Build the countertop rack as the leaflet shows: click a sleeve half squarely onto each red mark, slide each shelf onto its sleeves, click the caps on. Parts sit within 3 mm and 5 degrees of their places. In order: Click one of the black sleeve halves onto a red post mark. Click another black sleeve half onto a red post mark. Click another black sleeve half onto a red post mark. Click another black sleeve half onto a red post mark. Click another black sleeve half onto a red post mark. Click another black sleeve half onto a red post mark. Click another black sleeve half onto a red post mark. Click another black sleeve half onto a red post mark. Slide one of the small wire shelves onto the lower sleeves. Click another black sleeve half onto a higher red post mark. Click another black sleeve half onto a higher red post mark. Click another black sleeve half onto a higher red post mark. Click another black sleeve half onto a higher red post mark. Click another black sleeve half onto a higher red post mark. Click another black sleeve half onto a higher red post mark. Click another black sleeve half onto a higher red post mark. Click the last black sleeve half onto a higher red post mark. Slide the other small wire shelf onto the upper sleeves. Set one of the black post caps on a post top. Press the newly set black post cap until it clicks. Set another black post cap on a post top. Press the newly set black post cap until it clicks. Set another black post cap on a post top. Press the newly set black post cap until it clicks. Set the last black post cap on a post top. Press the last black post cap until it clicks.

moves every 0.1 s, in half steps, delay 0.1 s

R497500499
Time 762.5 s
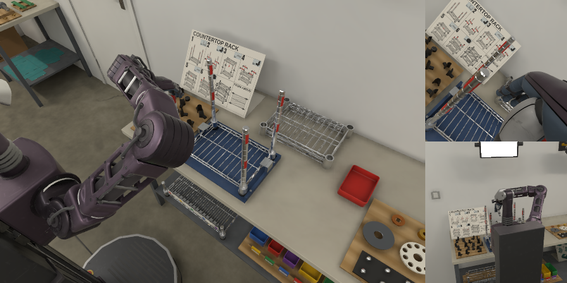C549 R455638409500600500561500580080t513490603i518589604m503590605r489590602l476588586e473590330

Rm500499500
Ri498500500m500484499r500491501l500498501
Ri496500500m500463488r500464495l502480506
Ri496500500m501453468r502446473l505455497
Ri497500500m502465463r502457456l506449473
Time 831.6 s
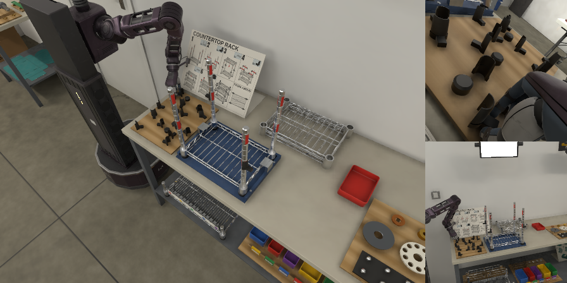C549 R443728528520598494468501405005t512527604i513553605m506537562r492534555l482533550e450627527

Rt500501500i500499500
Rt501504499i501496499l500500499
Rt501508497i501492497m500500497r500500498l500500498
hold
Rt500508498i501492498r500500497l501500498
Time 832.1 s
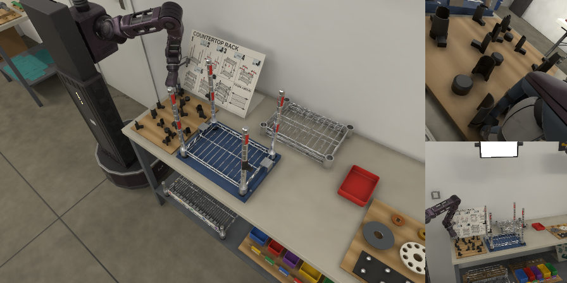C549 R443728528520598494468501405003t513528604i513551605m506537561r492534555l482533549e450627527

Rm500500497l501500498
Rr500500498
Rm500500497r500500498l500500498
hold
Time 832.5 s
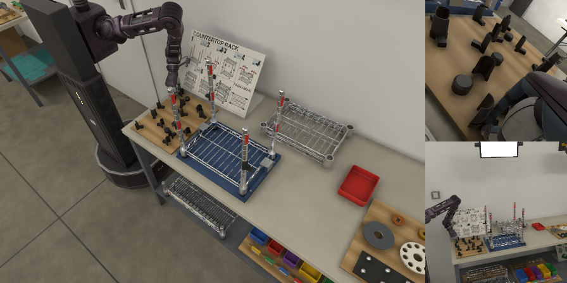C549 R443728528520598494468501405003t512529604i513551605m506537557r492534552l483533547e450627527

R498494501m500500498r500500498l500500498
R498468501
R499440503m500500498r500501498l500501499
R501428502500502500500
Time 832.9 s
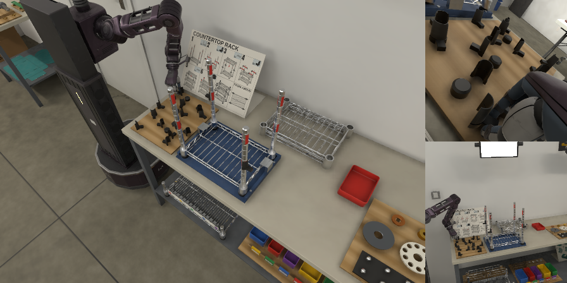C549 R443722528520598494468501405003t512529604i513551605m506537555r492534549l482533544e447620528

R503432501499506498500
R508448502502512496500
R516464502505518492500t501508497r499501499l500501499
R524476504507526488500
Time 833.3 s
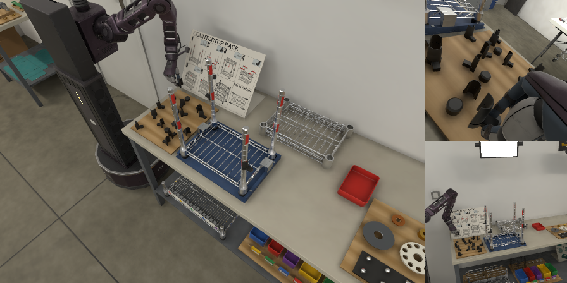C549 R444712529522597494463503407003t512529604i513551605m506537554r492534548l482534544e442610528

R529480505508534487500
R530480509508538487500
R530482509508540487500
R528484510508538487500
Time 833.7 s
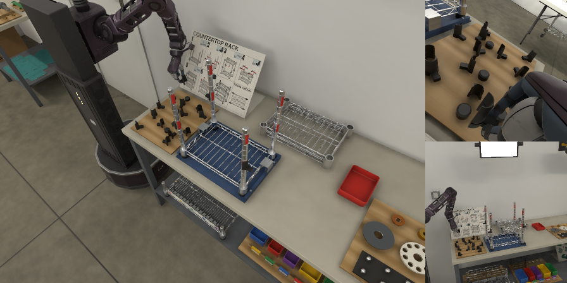C549 R450707529528596494443512418003t512529604i513551605m506537554r491535548l482535543e438606525

R526486511508538487500
R525488513508538487500
R523490514508538487500e498500494
R519492514508532490500
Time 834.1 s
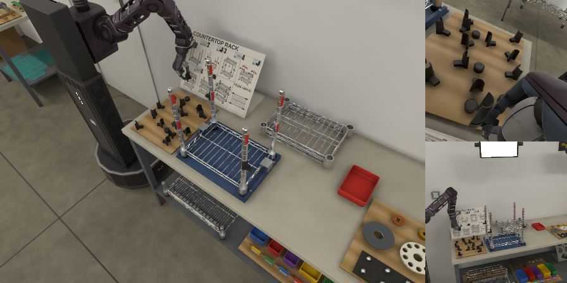C549 R456705531534594491425522437003t512529604i513551605m506537554r491535548l482535543e436605522

R515492512506524494500
R507496507502514496500
hold
hold
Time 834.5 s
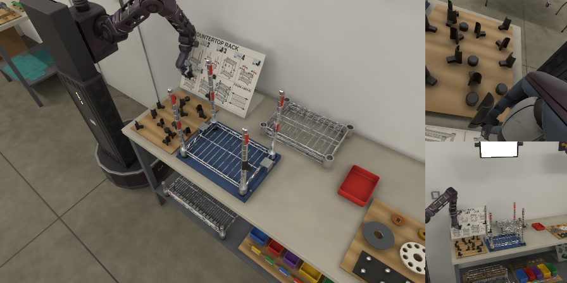C549 R459704533537592489418527450003t512529604i513551605m506537554r491535548l482535543e436605521

hold
B498500500
B491501500
B482501500
B472502500
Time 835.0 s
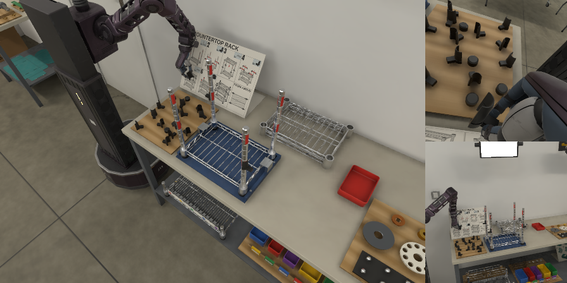C549 R458704533537592489418526450003t512529604i513551605m506537554r491535548l482535543e436605520

B463502500
B454503500
B447503500
B442503500
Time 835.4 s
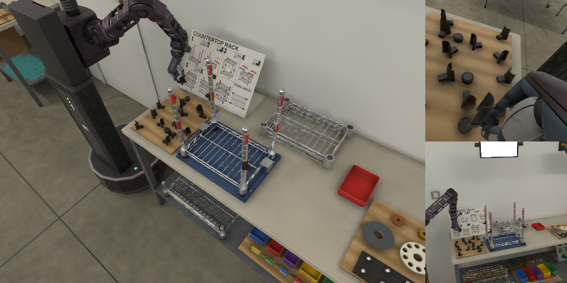C549 R448704521537592489418526450003t512529604i513551605m506537554r491535548l482535543e426605509

B436503500
B432504500
R497498499 B430504500
B431504500
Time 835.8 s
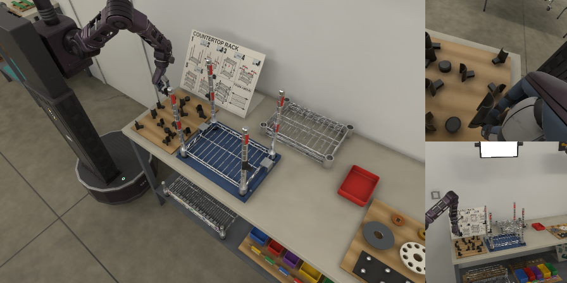C549 R431704501537592489418526450003t512529604i513551605m506537554r491535548l482535543e409605489

B431504501
B433503501
B436503500
B440503500
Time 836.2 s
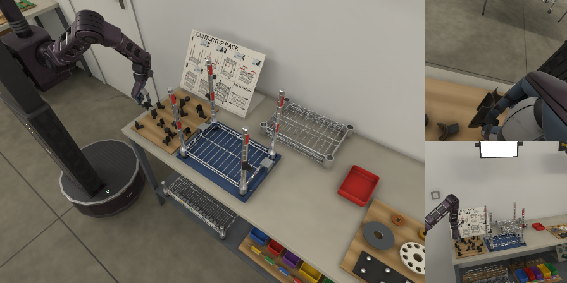C549 R410704476537592489418527449003t512529604i513551605m506537554r491535548l482535543e385605462

B446503500
Rt501507498i501492497r500501500 B452503500
B461503500
B470502500
